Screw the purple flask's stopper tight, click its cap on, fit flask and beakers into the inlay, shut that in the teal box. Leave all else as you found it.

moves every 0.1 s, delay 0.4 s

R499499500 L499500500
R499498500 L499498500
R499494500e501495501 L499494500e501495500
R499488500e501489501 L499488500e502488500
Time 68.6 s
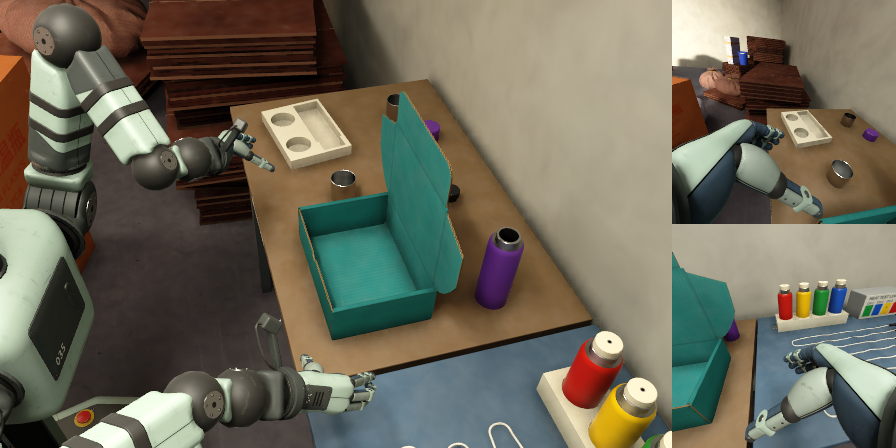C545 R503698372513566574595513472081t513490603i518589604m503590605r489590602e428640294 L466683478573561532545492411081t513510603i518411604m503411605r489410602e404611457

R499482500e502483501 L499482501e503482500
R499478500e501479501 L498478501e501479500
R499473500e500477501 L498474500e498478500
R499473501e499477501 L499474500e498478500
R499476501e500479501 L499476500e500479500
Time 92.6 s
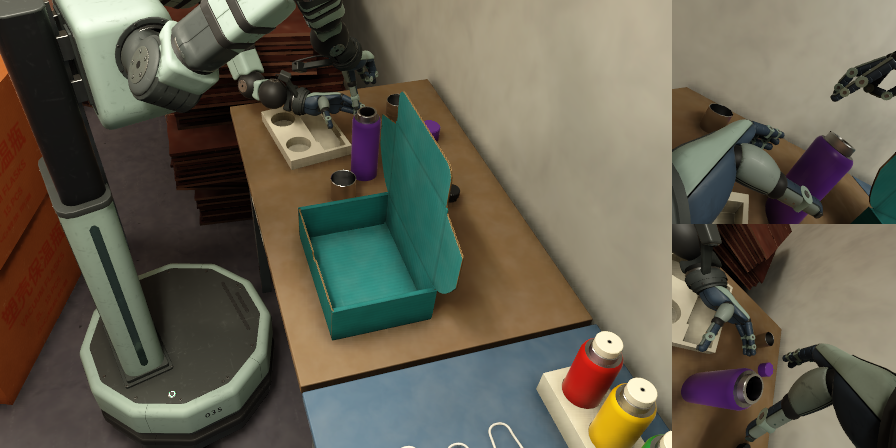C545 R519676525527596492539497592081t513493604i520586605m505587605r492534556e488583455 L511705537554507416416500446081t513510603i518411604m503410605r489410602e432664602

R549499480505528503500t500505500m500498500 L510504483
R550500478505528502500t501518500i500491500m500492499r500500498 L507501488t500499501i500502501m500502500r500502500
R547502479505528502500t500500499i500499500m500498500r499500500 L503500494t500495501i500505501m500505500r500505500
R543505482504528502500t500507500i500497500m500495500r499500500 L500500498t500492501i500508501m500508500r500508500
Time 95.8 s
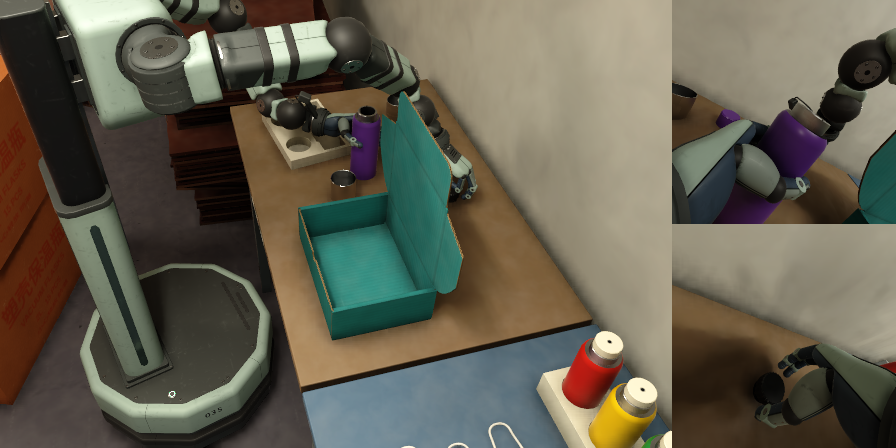C545 R567727504500600500587500450048t512508605i520570606m505567605r492534555e505632489 L520708523554507416416500446043t513488604i517432605m504433605r489430602e438668590

Rt501508498i500494499m500497499
Rt502524493i499487496m500491496r500500498
Rt504537485i498481493m500485493
Rt504533488i498482495m500486495r500500497
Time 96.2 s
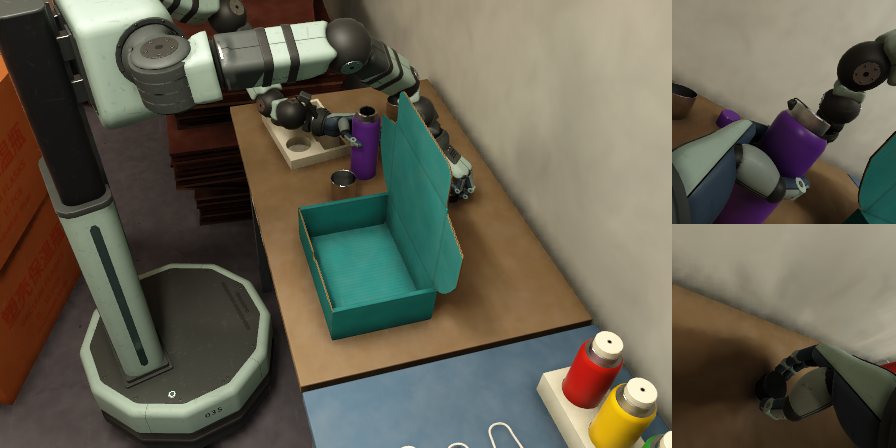C545 R567727504500600500587500450034t512515605i520562606m505562605r492534555e504632489 L520708524554507416416500446043t513488604i517432605m504433605r489430602e438668590

Ri498481495m500485495
R498500499t503529490i498483496m499486496r500500498
Rt503523493i497486497m499489497r500500498
R499500500t502517496i497489498m499492498r500500498
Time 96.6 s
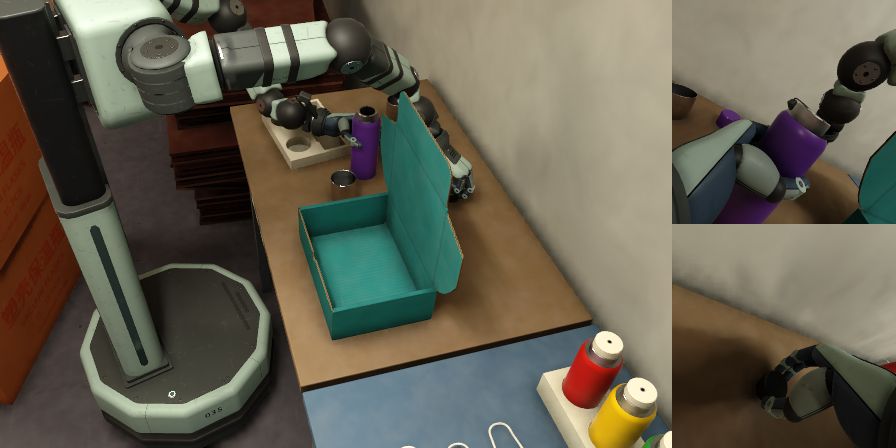C545 R567727504500600500587500450030t512518604i521560605m505560604r492534553e505632489 L520708524554507416416500446043t513488604i517432605m504433605r489430602e438668590

R499498500t502512497i498491498m500494498r500500498
R498488500t502509498i499493498m501496499r500500498
R499476500500499500500t501507499i499494499m501497500r500501498
R499466500500495500500t501508499e502475487
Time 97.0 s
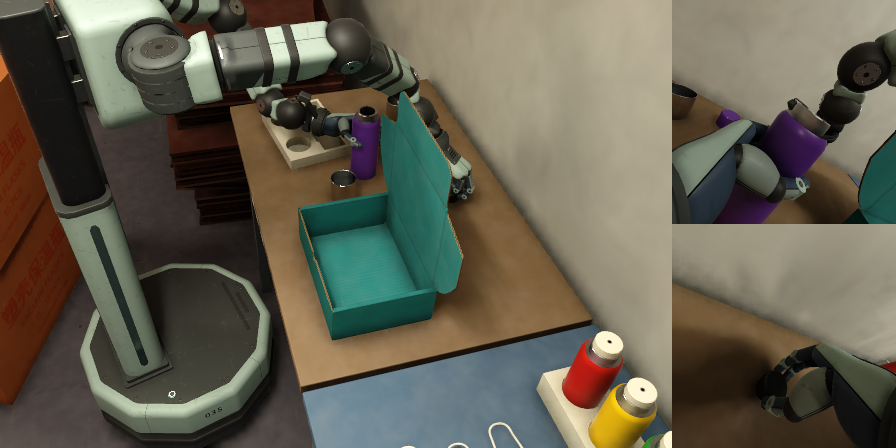C545 R567727504500600500587500450031t512517604i520561606m505560605r492534551e505632489 L520708524554507416416500446043t513488604i517432605m504433605r489430602e438668590

R499461499500490500500t501514497i499492498m500495498r500501499
R499455499500484500500t502521495i499489497m500492497r500501499
R499450500500479500500t502520495
R498449500500477500500t502522494i498488497r500501499
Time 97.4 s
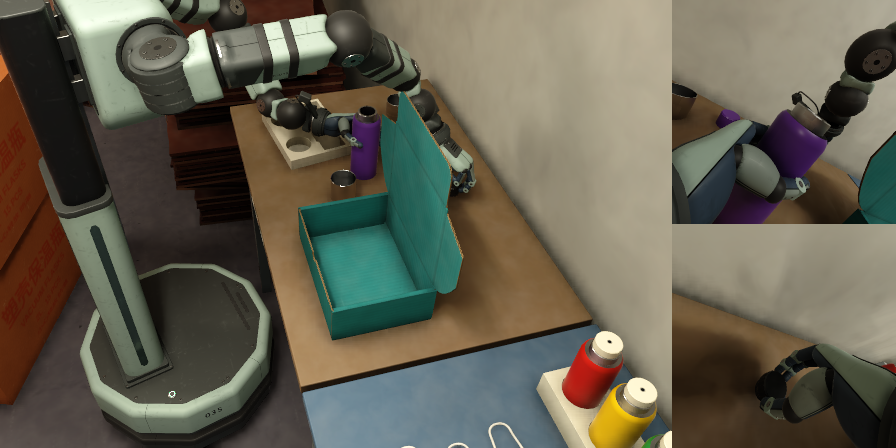C545 R566719504499600500588500453032t513516605i520560606m505560605r492535548e505625486 L521708524554507416416500446043t513488604i517432605m504433605r489430602e438668590

R496450501500477500500m500492497
R491455503499476500500t502522494
R485462507500476500500
R479470510500477500500
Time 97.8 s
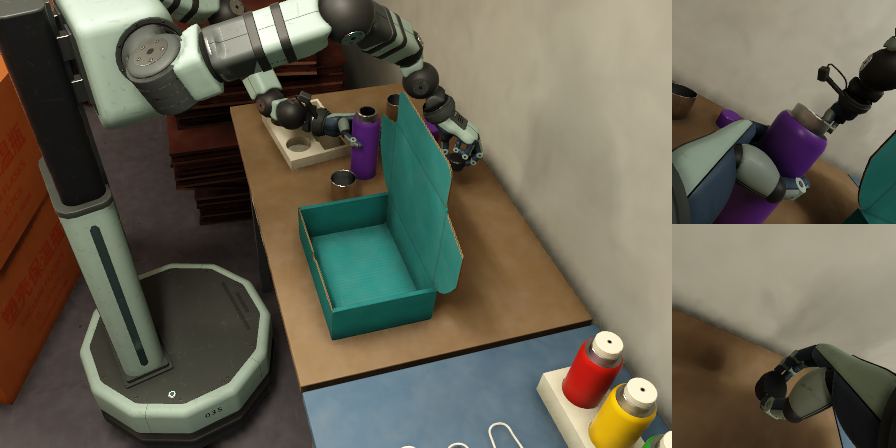C545 R566700504499600500598501479031t513516604i520560605m505560605r492536547e503607474 L520708523554507416416500446043t513488604i517432605m504433605r489430602e438668590

R473476512500476500500t502520495m500492498
R467483515500476500500t502519496i499489498m500493498
R463489517500477500500t502518496
R458494520499477500500t502517496i499490498e494494487
